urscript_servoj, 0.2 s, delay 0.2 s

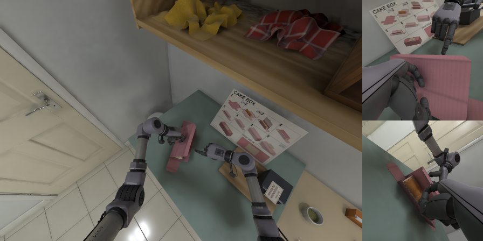R joints -1 18 92 -106 63 84, 463 -149 73, 43 25 -87, 18 92 35, 0, tips 32 78 94, 26 110 121, 5 40 64, -11 37 59, -27 36 55. L joints 28 -4 68 -147 91 124, 520 26 76, -24 -7 -97, -43 90 4, 11, tips 15 -28 109, 22 -64 109, 5 -44 74, -11 -40 66, -27 -38 60. Torso joints 566. Base. Head 0 57. Camera 230 0 786, 54 0 -84, 0 -100 0
servoj([-0.0169, 0.3080, 1.6123, -1.8436, 1.1009, 1.4695]) # right
rq_move(255) # right
set_thumb([0.032, 0.078, 0.094]) # right
set_index([0.026, 0.110, 0.121]) # right
set_middle([0.005, 0.040, 0.064]) # right
set_ring([-0.011, 0.037, 0.059]) # right
set_little([-0.027, 0.036, 0.055]) # right
servoj([0.4974, -0.0661, 1.1901, -2.5580, 1.5851, 2.1707]) # left
rq_move(226) # left
set_thumb([0.015, -0.028, 0.109]) # left
set_index([0.022, -0.064, 0.109]) # left
set_middle([0.005, -0.044, 0.074]) # left
set_ring([-0.011, -0.040, 0.066]) # left
set_little([-0.027, -0.038, 0.060]) # left
set_torso([0.566])
set_base([0.000, 0.000, 0.0000])
set_head([-0.0010, 0.9993])

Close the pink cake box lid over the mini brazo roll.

set_thumb([0.033, 0.078, 0.095]) # right
set_middle([0.005, 0.040, 0.065]) # right
servoj([0.4702, 0.0079, 1.1841, -2.3279, 1.5165, 2.1175]) # left
rq_move(224) # left
set_thumb([0.016, -0.028, 0.109]) # left
set_index([0.022, -0.064, 0.110]) # left
set_middle([0.005, -0.044, 0.075]) # left
set_ring([-0.012, -0.040, 0.066]) # left
set_little([-0.027, -0.038, 0.059]) # left
set_base([0.000, 0.000, -0.0001])
set_head([-0.0019, 1.0006])
